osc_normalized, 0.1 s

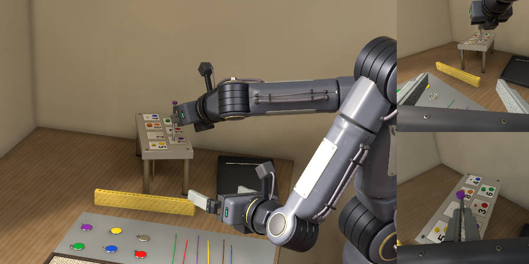R 592 245 182, 87 -9 -48, -10 -100 0, 5. L 316 375 140, 97 -17 -17, -20 -97 -15, 110. Camera -488 1219 760, 66 -64 -39, -68 -73 6

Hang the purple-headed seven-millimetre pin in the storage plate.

[-0.006, 0.002, -0.004, 0.000, 0.000, 0.000, 1.00, 0.000, 0.000, 0.000, 0.000, 0.000, 0.000, -1.00]
